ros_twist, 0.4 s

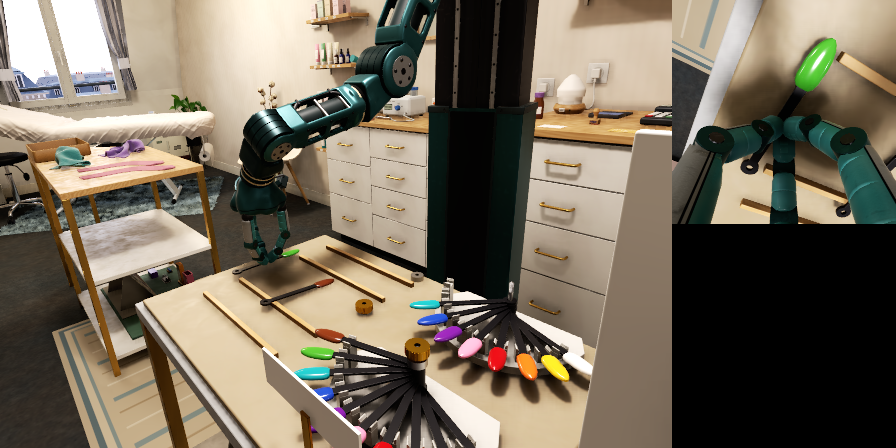R 468 -167 41, 0 0 -100, 22 98 0, 0, tips 0 -9 153, 7 4 152, -6 4 153. Base. Camera 942 424 377, -71 -61 -35, -63 77 -6

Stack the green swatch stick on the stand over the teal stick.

twist: {linear: {x: -0.001, y: 0.015, z: 0.024}, angular: {x: 0.00, y: -0.02, z: 0.09}}
gripper: {position: 0.000}
thumb: {thumb_x: 0.000, thumb_y: 0.000, thumb_z: 0.000}
index: {index_x: 0.000, index_y: 0.000, index_z: 0.000}
middle: {middle_x: 0.000, middle_y: 0.000, middle_z: 0.000}
cmd_vel: {linear: {x: 0.000, y: 0.000}, angular: {z: 0.000}}
